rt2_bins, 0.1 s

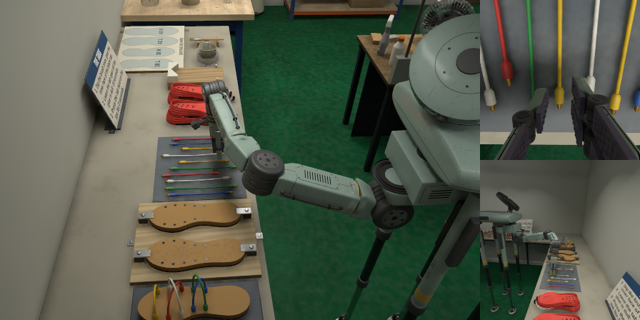R 666 -395 52, -6 0 -100, -1 -100 0, 24. Base. Camera 736 752 1027, -9 -74 -66, -99 10 3

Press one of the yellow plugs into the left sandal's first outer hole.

0 128 128 122 128 128 128 204 128 128 128
